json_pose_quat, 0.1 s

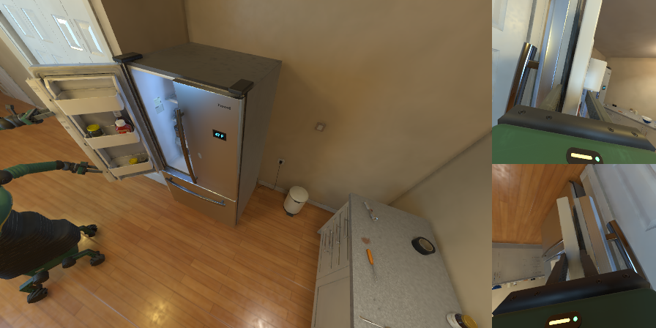R 720 57 927, 80 -27 -53, 32 95 0, 30. L 731 50 1503, 93 -32 19, -32 -95 -1, 55. Base. Camera 1015 -1462 2131, 49 49 -72, 76 -64 8
{"right": {"position": [0.720, 0.057, 0.927], "rotation": [0.479, 0.142, 0.863, -0.078], "gripper": 0.030}, "left": {"position": [0.731, 0.050, 1.503], "rotation": [0.124, 0.628, -0.105, 0.761], "gripper": 0.055}, "base": [0.000, 0.000, 0.000]}

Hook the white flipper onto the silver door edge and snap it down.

{"right": {"position": [0.719, 0.057, 0.927], "gripper": 0.000}, "left": {"position": [0.732, 0.050, 1.503]}}
